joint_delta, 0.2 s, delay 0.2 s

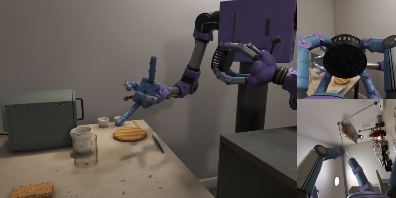R joints -8 17 104 -37 11 -68, 679 -293 267, 96 20 21, -9 89 -44, 20, tips 0 -20 179, 146 0 157, 0 20 179, -144 0 160. L joints 6 -3 107 135 -105 101, 480 -13 385, -3 -97 26, -70 21 69, 95, tips 0 56 179, 61 0 179, 0 -58 179, -54 0 179. Camera 1424 273 440, -81 -54 -21, -56 83 -1

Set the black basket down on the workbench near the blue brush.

R500563495315842403500t500500500m500500500r497500497 L500500500500500500486t500489498i485500497m500517496r515501496
